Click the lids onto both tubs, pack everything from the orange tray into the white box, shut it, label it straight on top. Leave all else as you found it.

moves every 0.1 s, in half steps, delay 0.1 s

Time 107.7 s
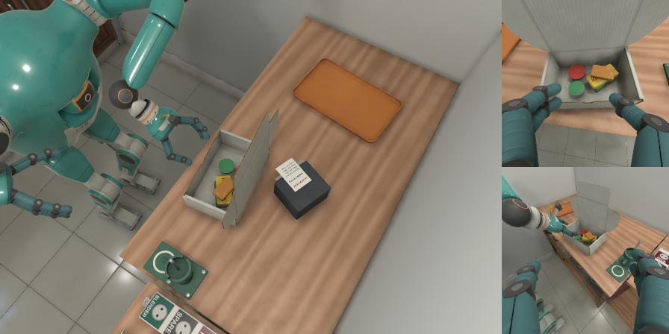C564 R390695333580553529534501406126t500425646i512574647m488574647e304723293 L455739378567570476456511411069t500544645i512458647m488458647e446671455

hold
hold
R513496488503496497500t500505500i500495500m500495500 L508498512499500501500t500495500i500505500m500505500
R527490476507492495500t500512500i500488500m500488500 L517496523497498503500t500488500i500512500m500512500
R545486465509488492500 L525494532498498506500t500488500i500512500m500512500
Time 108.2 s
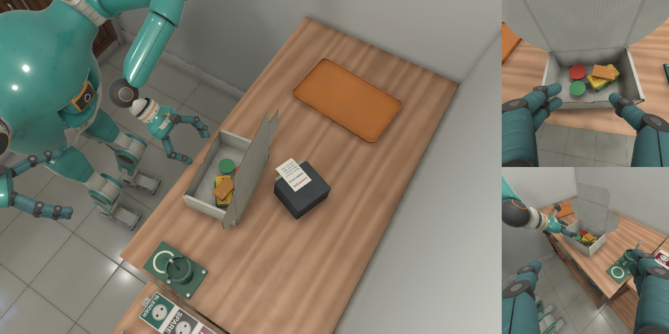C564 R391695331580551532536502407126t500428646i512571647m488571647e304724293 L456738380566571476456510411065t500542646i512460647m488459647e446671456

R557484457511486491500t500510499i500490499m500490499 L528492541498496506500t500497500i500502500m500502500
R565486453511484488500t500507500i500489500m500489500 L531490546498496506500t500489498i500508499m500508499
R570490457509484490500t500506500i500489500m500489500 L531490543496498507500t500497499i500502499m500503499
R574498464508482491500t500506500i500488500m500488500 L531490543496496507500t500488497i500510498m500510498
R578502473507482493500t500506500i500489500m500489500 L531492543498496506500t500501500i500500501m500500501e501496559
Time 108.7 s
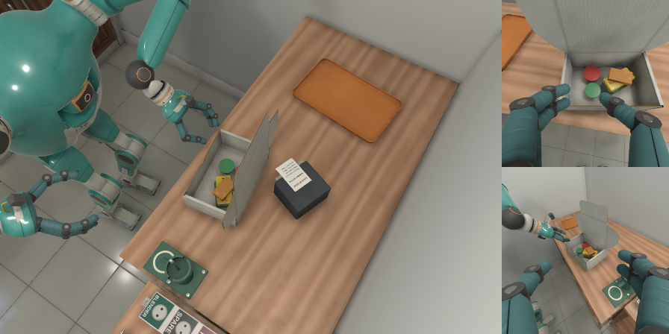C564 R408691321578541548549507413094t500442646i512553647m488553647e310722291 L463736391563574475458505409041t500528644i512471646m488471646e449672471

R578504481504484493500t500507500i500489500m500489500 L531492543498496506500t500502501m500499501
R580506488500484494500t500508500i500488500m500488500 L530490542498498506500t500505502i500497501
R579510495498484496500t500509500i500488500m500488500 L523494534498498506500m500499500
R579514501498486496500t500509500i500488500m500488500 L517496523
R581514508496486496500t500509500i500495500m500495500 L509498511
